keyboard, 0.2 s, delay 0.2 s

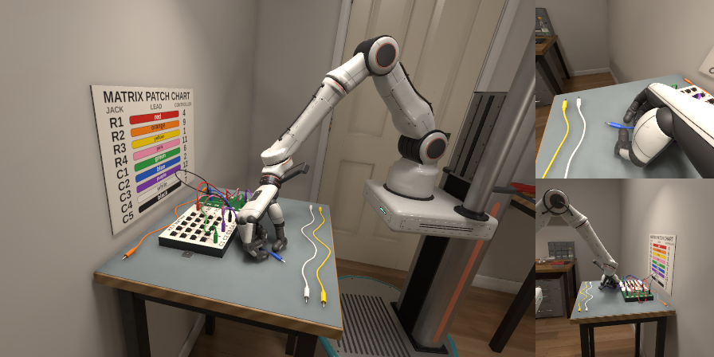R 46 414 540, 34 87 -37, -75 1 -66, 4, tips 25 48 154, 25 86 156, 9 62 105, -14 57 94, -30 55 85. Base. Camera 413, 3 34 94, 100 -9 0

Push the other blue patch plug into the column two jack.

> x4 thumb 0 1 0 index 0 -3 0
